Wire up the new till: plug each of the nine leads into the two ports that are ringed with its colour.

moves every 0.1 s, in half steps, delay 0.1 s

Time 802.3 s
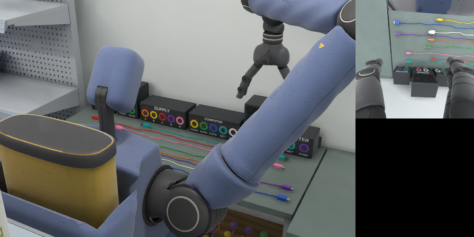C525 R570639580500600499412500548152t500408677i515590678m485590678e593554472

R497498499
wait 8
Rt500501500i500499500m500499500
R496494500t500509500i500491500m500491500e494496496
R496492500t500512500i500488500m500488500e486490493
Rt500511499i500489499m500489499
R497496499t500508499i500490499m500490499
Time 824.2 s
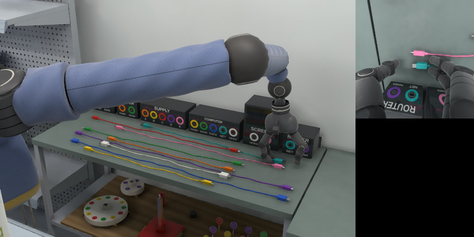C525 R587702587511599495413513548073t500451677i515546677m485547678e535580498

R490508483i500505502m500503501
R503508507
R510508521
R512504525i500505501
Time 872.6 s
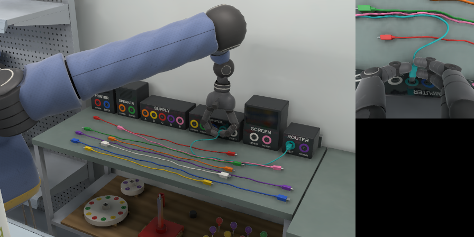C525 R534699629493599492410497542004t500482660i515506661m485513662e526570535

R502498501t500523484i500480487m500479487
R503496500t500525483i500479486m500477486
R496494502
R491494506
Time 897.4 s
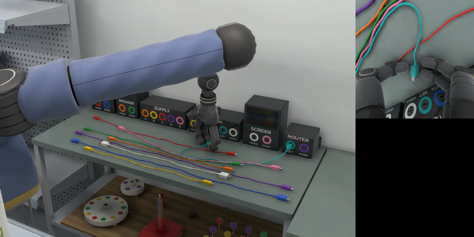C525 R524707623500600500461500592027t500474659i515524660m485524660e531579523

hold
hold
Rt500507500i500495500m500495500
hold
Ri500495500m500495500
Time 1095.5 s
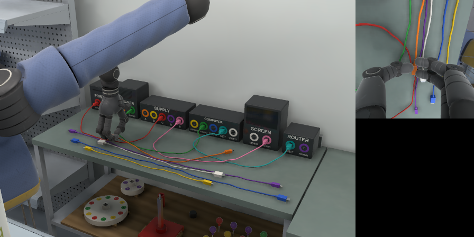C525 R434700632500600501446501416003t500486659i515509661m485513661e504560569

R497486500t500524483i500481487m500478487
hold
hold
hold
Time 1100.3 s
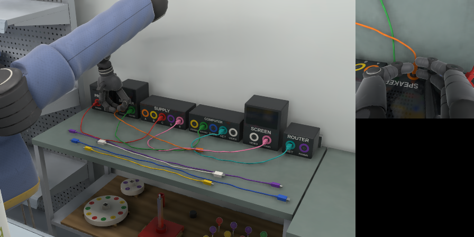C525 R430697688517598510412510546002t500487659i515510662m485513661e474566601

R498502506
R501500506
R503502507
R504502508
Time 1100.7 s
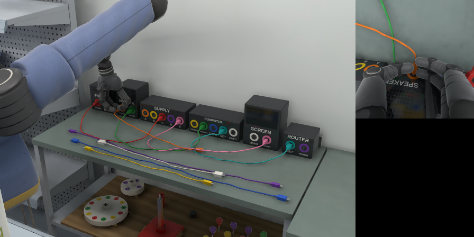C525 R430697689517598510412510547002t500487659i515510662m485513661e474566601

hold
hold
hold
hold
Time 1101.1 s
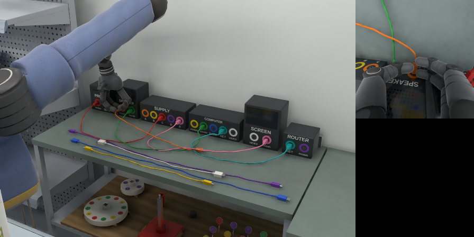C525 R431698690517598510412510547002t500487659i515510662m485514661e474566602

R499500502i500480485m500476486
hold
hold
hold
hold
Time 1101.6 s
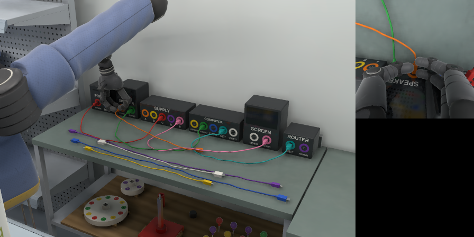C525 R431697690517598510412510546002t500487659i515510662m485513661e474566602

hold
R501502506
R501502508501502498500
R505502511503502500500
R507502515503500500500e496500502
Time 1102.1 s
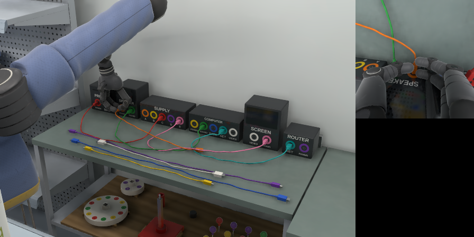C525 R431698690517598511412510547002t500487659i515510662m485513661e474566602

R510502517e495502504
R511502520501500498500
hold
R509502518
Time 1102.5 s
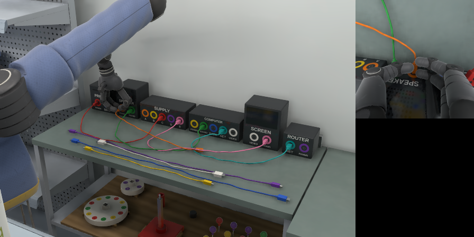C525 R431698690518598512412510546003t500486659i515510662m485513661e473566602

R507502517
hold
hold
hold
hold
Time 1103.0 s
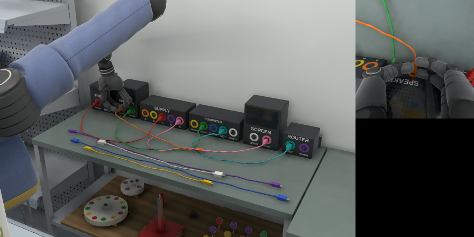C525 R431698690518598512412510545003t500486659i515510662m485513661e473566602

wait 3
R503500509m500477486
R500498503t500520486i500484488m500481489
R497496500500504500500t500507494i500496493m500494494
R497496498t500494499i500508497m500506498
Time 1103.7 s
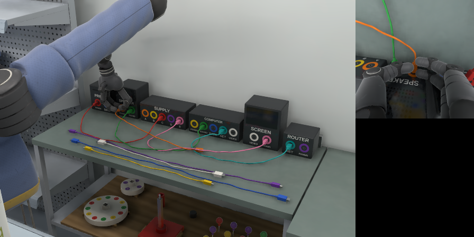C525 R431698690518598512412510546003t500486659i515510662m485513661e474566602

R497492498t500490500i500511499m500509499
R496486499t500489501i500512501m500510500
R494480501t500494501i500506501m500509501
R494474498t500499500
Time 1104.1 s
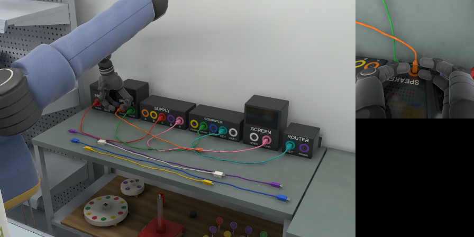C525 R431696690518598512412510547022t500477658i515521660m485521660e474565601

R490470483498500503500
R482472466494500508500m500501500
R474484450490502515500m500498500e527498479
R468496444487502518500m500497500
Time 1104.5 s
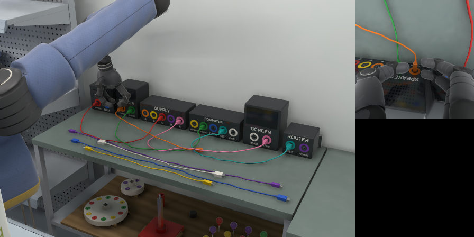C525 R429691685514599510412508547024t500477658i515522660m485525660e476562598

R468502444486502520500
R471504448486502520500
R480502466491502513500
hold
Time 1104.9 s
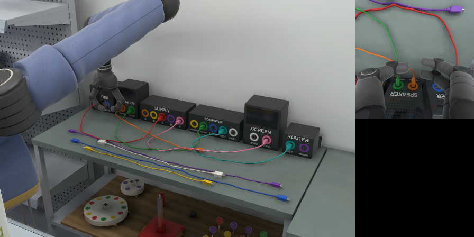C525 R423692674501600501412500548023t500477658i515522660m485522660e483564594

hold
hold
hold
hold
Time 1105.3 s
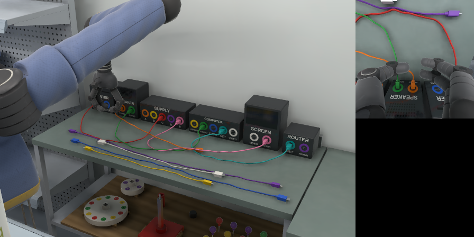C525 R422692674500600500412500548023t500477658i515522660m485522660e484565593

R498500499
hold
hold
hold
R506470495500504500500
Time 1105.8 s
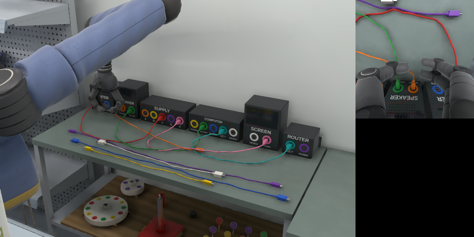C525 R422692673500600500412500548023t500477658i515522660m485522660e484565593

R518446485500510500500e514470476
R539444471500518500500e530468460
R560460456500526500500e551484445
R577480449500530500500e562498436
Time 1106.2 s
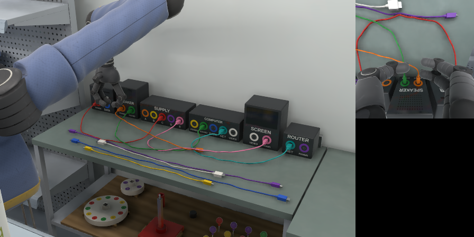C525 R427684670500600501416500554023t500477658i515522660m485522660e488560588

R587492446499530502500e565506431
R588498444497530500500e562510431
R586498443498530499500e559508429
R586498440498530499500e557508425
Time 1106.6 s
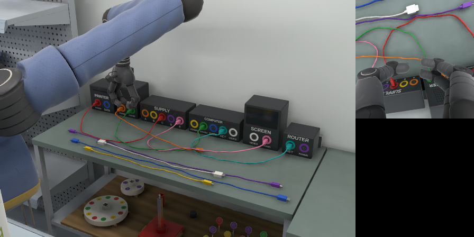C525 R445682659499600501430499571023t500477658i515522660m485522660e502560573

R587496441498530499500e554508423
R587498441498530499500e542486422
R587498441500530500500e531470424
R586496443500530500500e534484424
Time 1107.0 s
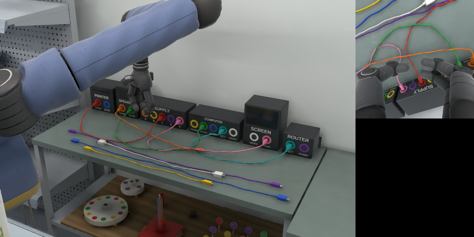C525 R464682647500600500447499585023t500477658i515522660m485522660e513559556

R587496441498530499500e541506421
R590498441498530499500e538516424
R589498443498530499500e536512420
R587498441500532500500e533512418
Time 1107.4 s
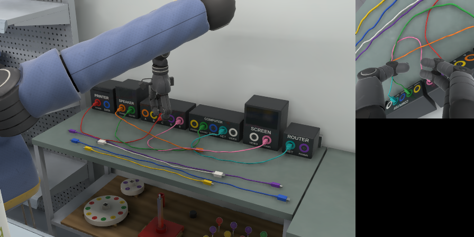C525 R483682634500600500467500595023t500477658i515522660m485522660e520558539

R586500443500532500500e529516423
R586510443498532499500e528524429
R582520445498532499500e524528438
R573530451500532497500e521530446
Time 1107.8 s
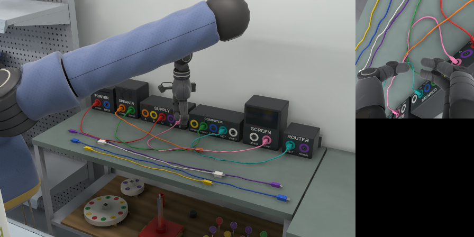C525 R502683622499600500490500600023t500477658i515522660m485522660e527561522

R559532461500528497500e517530458
R530520477500516500500e509522480
R507506493500506500500
hold
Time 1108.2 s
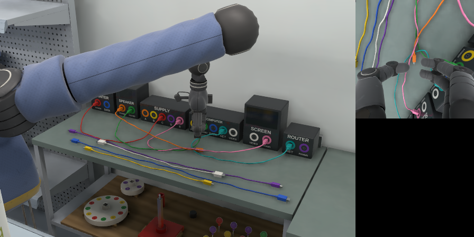C525 R515689614499600500509500600023t500477658i515522660m485522660e530566513

hold
hold
hold
R469504513500514500500
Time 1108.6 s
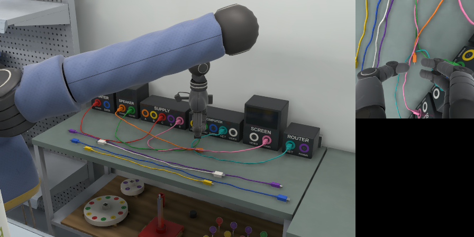C525 R514689614500600500510500600023t500477658i515522660m485522660e530566513

R440510524500530500500
R425512531498538499500
R425512531500540500500e492512550
R425512531500538500500
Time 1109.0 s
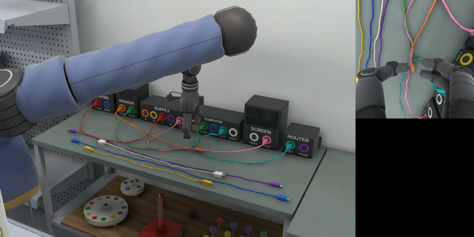C525 R505691618500600500527500596023t500477658i515522660m485522660e529568519

R426512529500538500500
R426512529500538500500
R433512526502534501500
R457506516502520501500e493510527
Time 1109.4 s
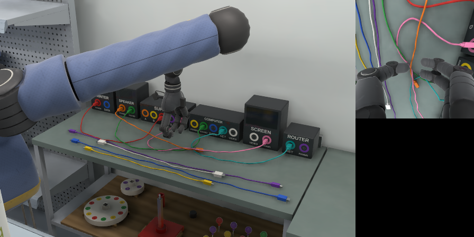C525 R490694624500600499553500585023t500477658i515522660m485522660e527571530

R482500505500508500500
hold
hold
Rt500504507i500489504m500489504
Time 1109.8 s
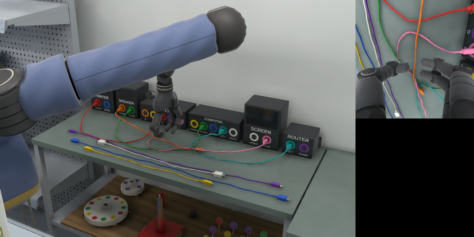C525 R485695626500600500561500579023t500477658i515522660m485522660e526571534

Rt500509506
R497498500t500508505i500490504m500490504
Rt500504503i500498505m500498505
Rt500500503i500503506m500502506
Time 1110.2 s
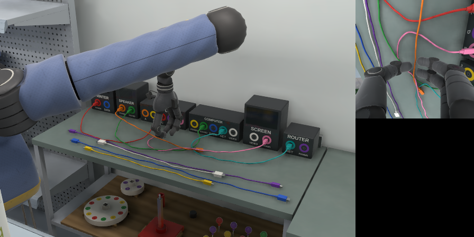C525 R485696626500600500561500579006t500484665i515512665m485513665e526571534

Ri500505506m500505506
Rt500499502i500506506m500506506
Rt500499502i500507506m500507506
Rt500498502i500507505m500507505
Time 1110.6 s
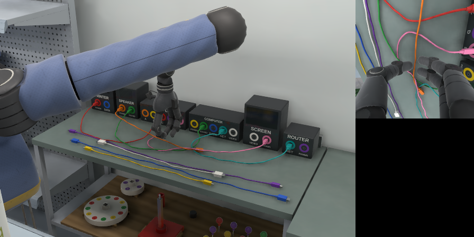C525 R485696626500600500561500579011t500484668i515517673m485517672e526571534

Rt500494505m500505504
Rt500491507m500503502
Rt500493505i500501501
hold
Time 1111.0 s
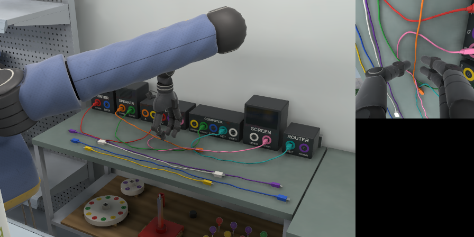C525 R485696626500600500561500579024t500477674i515524677m485525678e526571534

hold
hold
R497496500
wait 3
R496508499
R496518499
R498524499
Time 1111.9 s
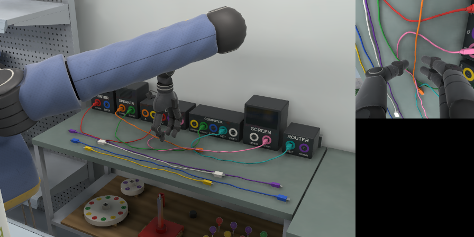C525 R485696626500600500561500579028t500474676i515525678m485525678e526572535

R498522499
R497522500
R497520500
R497512500
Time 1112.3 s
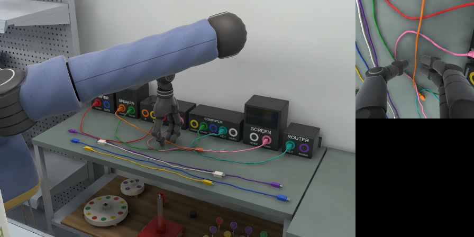C525 R485702626500600500561500579028t500474676i515525678m485525678e526575536

hold
Rt500500501
hold
Rt500511501i500489500m500489500
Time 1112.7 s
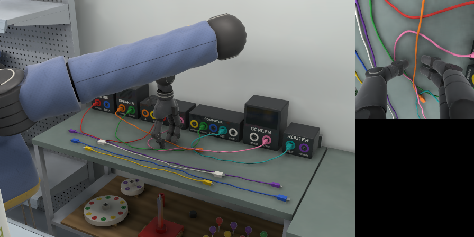C525 R485703626500600500561500579027t500474676i515524678m485524678e526576536

Rt500519500i500485500m500485500
Rt500518501
Rt500520498
Rt500520495
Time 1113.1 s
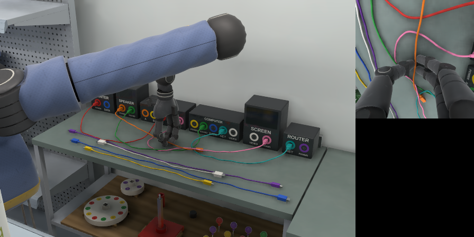C525 R484702626500600499561501579000t500490678i515512678m485512679e526576536

Rt500516492
Rt500509491
Rt500499492
Rt500497496
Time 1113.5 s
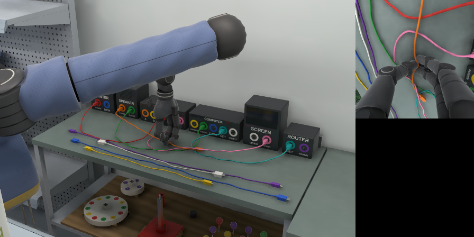C525 R485703627500600500561500579000t500497674i515512678m485512678e526576536

Rt500494502i500499500m500498500
Rt500494504
R497504498500500500500t500496503m500501500
hold
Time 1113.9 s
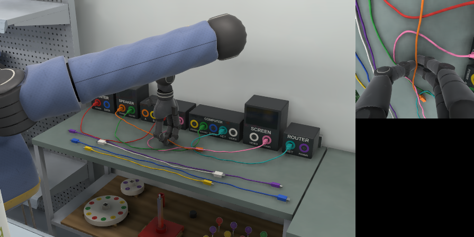C525 R485703627500600500561500579000t500491674i515510678m485510678e526576536

hold
R497502498
R493502495500498500500t500500501
R483496486500492500500
R468490475500484500500e499490494
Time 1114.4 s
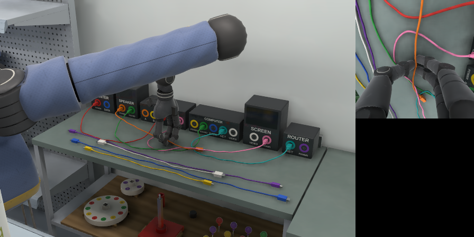C525 R485703627500600501561499580000t500490675i515510678m485511678e527576535

R459484471498478499500m500499500
R455482474498476499500
R452486474499472502500
R448488473499470502500
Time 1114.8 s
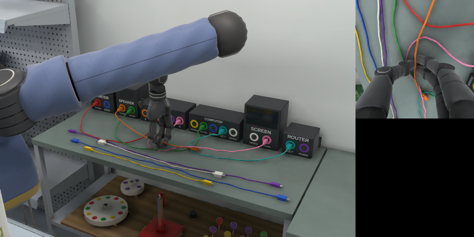C525 R477701621501600500549499587000t500490676i515511678m485511678e526574534

R444488478500470500500
R441486486500472500500e489486519
R440482495499478502500
R440480502497486500500
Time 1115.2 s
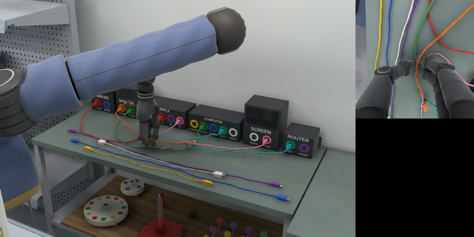C525 R466698617500600501529499596000t500490676i515511678m485511678e525571536

R441480505498488499500
R447482507500490500500
R468488504500494500500
R487494501
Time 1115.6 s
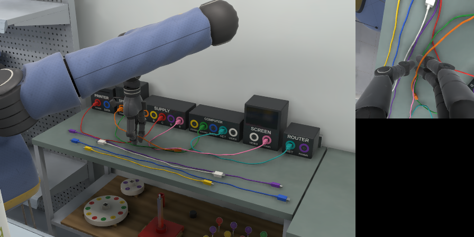C525 R455695618500600500519500598000t500490676i515511678m485511678e521568544

hold
hold
R494500484500492500500
R490504466500482500500e510500478
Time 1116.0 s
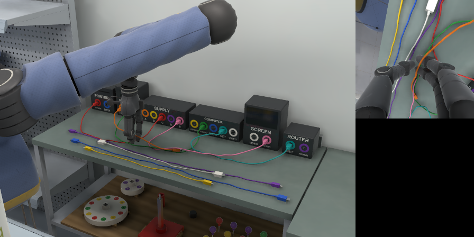C525 R454694618500600500518500598000t500490676i515511678m485511678e521568545

R488506458500478500500e513504475
R488504458500480500500e510502475
R489506456500480500500
R488506458500480500500
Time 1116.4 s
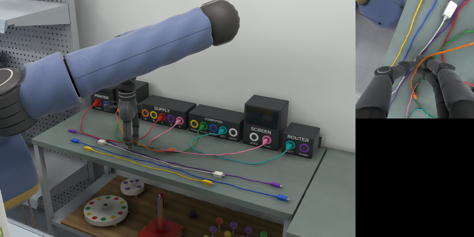C525 R452696610500600500505500600000t500490676i515512679m485510678e523568541

R488506458500480500500
R489506460498482499500
R491502474498488499500
hold
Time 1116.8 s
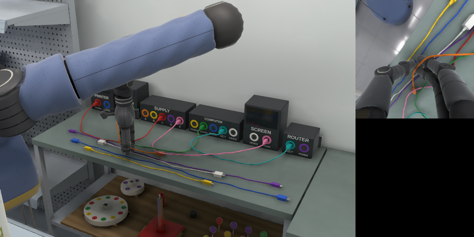C525 R450697601500600501491499600000t500490676i515513679m485510678e524569537

hold
hold
R498498499
hold
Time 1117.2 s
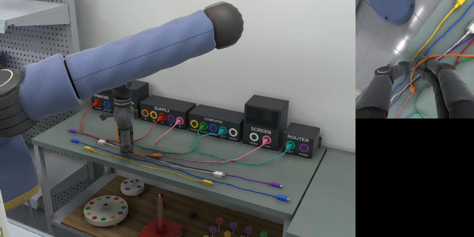C525 R450697600500600500489500599000t500490676i515512679m485510678e524569537

hold
hold
hold
R499494502
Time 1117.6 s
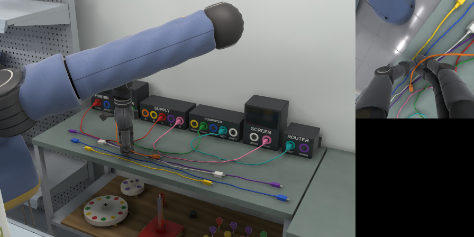C525 R450698600500600500489500599000t500490676i515512679m485510678e524569537

R503476507500502500500
R511458512e502476480
R514448515500502500500e499466477
R514448515500502500500e500468476
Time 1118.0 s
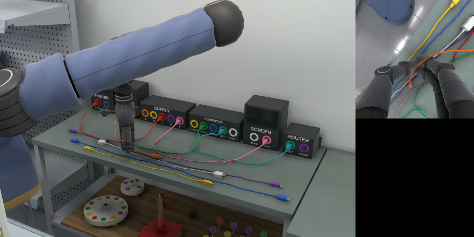C525 R451693602500600500489500599000t500490676i515511679m485510678e524566535

R518450520500504500500e502476477
R524452524500506500500e500478478
R532460532500506500500e500482483
R538470536500508500500e501492488
